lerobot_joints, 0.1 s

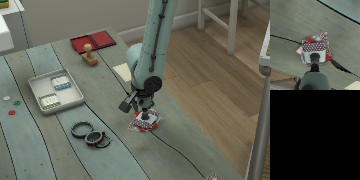R joints 59 62 1 106 -3 12 -56, 467 -526 11, 0 0 -100, 0 -100 0, 40. Camera 1395 -155 872, -73 -31 -60, -35 93 -6
{"j1.pos": 58.9, "j2.pos": 61.9, "j3.pos": 0.7, "j4.pos": 105.8, "j5.pos": -3.1, "j6.pos": 12.1, "j7.pos": -55.6, "grip.pos": 100}

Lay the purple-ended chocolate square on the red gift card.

{"j1.pos": 58.9, "j2.pos": 61.9, "j3.pos": 0.7, "j4.pos": 105.8, "j5.pos": -3.1, "j6.pos": 12.1, "j7.pos": -55.6, "grip.pos": 100}
